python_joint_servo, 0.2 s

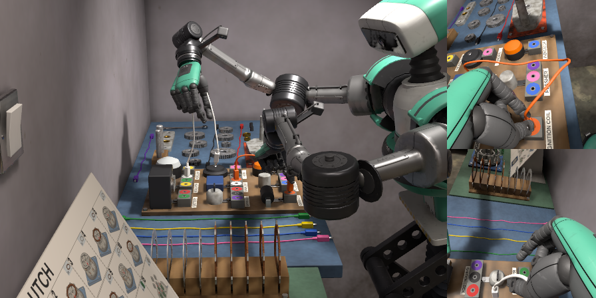R joints 88 29 -38 67 99 -106 -21, 547 -138 213, -36 13 -93, 34 94 0, 12, tips 15 28 124, 15 65 125, 7 44 74, -10 40 66, -21 39 60. L joints 93 32 -82 117 91 -54 22, 350 -100 68, -31 -14 -94, -38 93 -1, 0, tips 15 -36 124, 17 -51 125, 7 -43 67, -10 -40 60, -21 -40 54. Torso joints 191. Base. Camera 495 1373 591, 1 -96 -29, -100 0 -2
right.servo_j([1.542, 0.505, -0.660, 1.167, 1.728, -1.858, -0.370])
right.gripper.move(0.012)
right.move_thumb(0.015, 0.028, 0.124)
right.move_index(0.015, 0.065, 0.125)
right.move_middle(0.007, 0.044, 0.074)
right.move_ring(-0.010, 0.040, 0.066)
right.move_little(-0.021, 0.039, 0.060)
left.servo_j([1.615, 0.559, -1.438, 2.050, 1.585, -0.948, 0.383])
left.gripper.move(0.000)
left.move_thumb(0.015, -0.036, 0.124)
left.move_index(0.017, -0.051, 0.125)
left.move_middle(0.007, -0.043, 0.067)
left.move_ring(-0.010, -0.040, 0.060)
left.move_little(-0.021, -0.040, 0.054)
torso.move(0.191)
base.move(0.000, 0.000, 0.000)

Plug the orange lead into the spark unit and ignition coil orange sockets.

right.servo_j([1.547, 0.501, -0.661, 1.157, 1.726, -1.860, -0.375])
right.gripper.move(0.011)
right.move_thumb(0.015, 0.029, 0.124)
right.move_middle(0.007, 0.043, 0.074)
left.servo_j([1.569, 0.515, -1.426, 1.956, 1.711, -1.002, 0.123])
left.move_thumb(0.018, -0.059, 0.115)
left.move_index(0.021, -0.029, 0.115)
left.move_middle(0.007, -0.043, 0.065)
left.move_ring(-0.010, -0.041, 0.057)
left.move_little(-0.021, -0.040, 0.053)
torso.move(0.190)
